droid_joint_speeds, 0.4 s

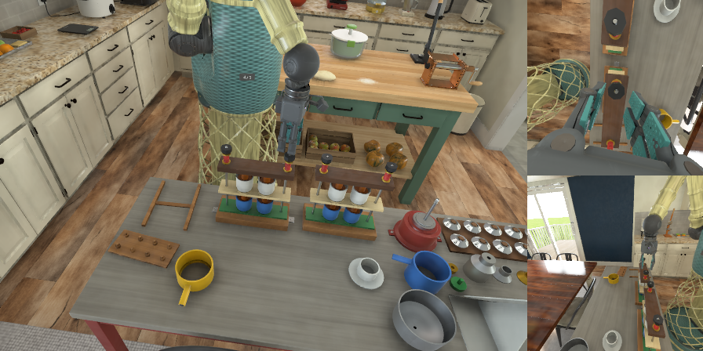R joints 151 -6 27 107 -11 -45 154, 652 53 1169, 0 0 -100, 87 -49 0, 42. Torso joints 734. Camera 1343 -193 1674, -73 19 -66, 19 98 7

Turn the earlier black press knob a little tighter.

[-0.10, 0.43, 0.23, 0.13, -0.65, -0.11, -1.20, 0.62, 0.000]
